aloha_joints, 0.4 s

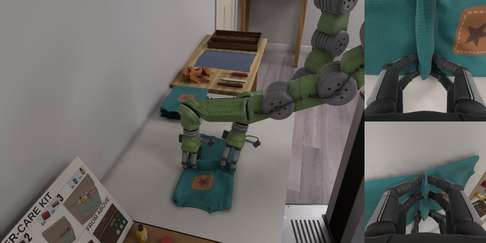R joints -32 -5 20 81 164 86 111, 463 89 31, 27 34 -90, 20 89 40, 4, tips 18 -10 144, 18 10 144, -18 11 144, -18 -7 143. L joints -15 32 19 30 29 -96 -60, 599 56 17, 1 0 -100, 25 97 0, 21, tips 18 19 146, 18 -18 146, -18 -18 146, -18 19 146. Torso joints 771. Base. Camera 538 1052 916, 8 -82 -57, -100 -6 -5
[-0.266, 0.552, 0.327, 0.529, 0.510, -1.678, -1.052, 0.17, 0.018, 0.019, 0.146, 0.018, -0.018, 0.146, -0.018, -0.018, 0.146, -0.018, 0.019, 0.146, -0.566, -0.085, 0.354, 1.420, 2.859, 1.499, 1.946, 0.03, 0.018, -0.010, 0.144, 0.018, 0.010, 0.144, -0.018, 0.011, 0.144, -0.018, -0.007, 0.143, 0.771, 0.000, 0.000, 0.000]

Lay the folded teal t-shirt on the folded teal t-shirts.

[-0.267, 0.553, 0.319, 0.525, 0.507, -1.671, -1.055, 0.00, 0.018, -0.006, 0.135, 0.018, 0.017, 0.129, -0.018, 0.016, 0.129, -0.018, -0.016, 0.129, -0.566, -0.086, 0.354, 1.422, 2.860, 1.499, 1.946, 0.00, 0.018, 0.018, 0.127, 0.018, -0.030, 0.114, -0.018, -0.029, 0.116, -0.018, 0.029, 0.116, 0.770, 0.000, 0.000, 0.000]
